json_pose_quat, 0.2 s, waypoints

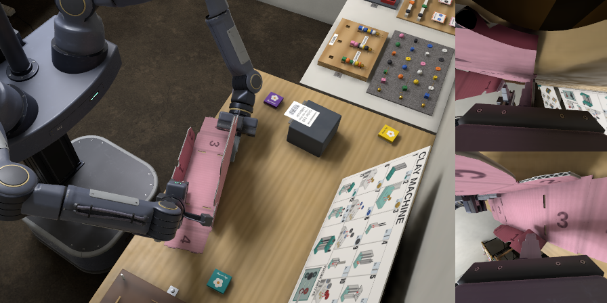R 553 -35 819, -31 64 -71, 23 -67 -70, 0. L 591 142 800, 29 -84 -45, 94 35 -6, 2. Base. Camera 979 -473 1896, -31 47 -83, 84 54 0
{"right": {"position": [0.553, -0.035, 0.819], "rotation": [0.368, -0.909, -0.167, 0.102], "gripper": 0.000}, "left": {"position": [0.591, 0.142, 0.800], "rotation": [0.415, 0.475, 0.708, -0.318], "gripper": 0.002}, "base": [0.000, 0.000, 0.000]}

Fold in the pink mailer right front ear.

{"right": {"position": [0.548, -0.034, 0.817], "rotation": [0.369, -0.909, -0.167, 0.102]}, "left": {"position": [0.590, 0.141, 0.798], "rotation": [0.415, 0.472, 0.709, -0.320], "gripper": 0.000}, "base": [0.000, 0.000, -0.001]}
